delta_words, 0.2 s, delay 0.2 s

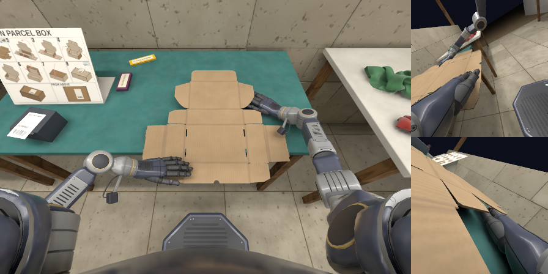R 238 634 535, -38 85 36, -62 -53 58, 28, tips 55 104 74, 27 144 96, 4 151 106, -18 145 97, -39 121 88. L -147 615 183, 23 97 -10, -94 20 -26, 29, tips 56 -104 74, 27 -144 97, 4 -153 102, -18 -145 97, -40 -124 84. Base. Head 0 58. Camera 1367, 0 85 53, 100 0 0

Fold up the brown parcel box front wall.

R right 0 tipaway 0 open 1t500500500i500500501m500503496r500499501l500502497 L right 22 up 14 away 50 tipaway 1 cw 2 tipright 4t500500500i500500500m500500500r500501500l500501502 B500500500 E499500
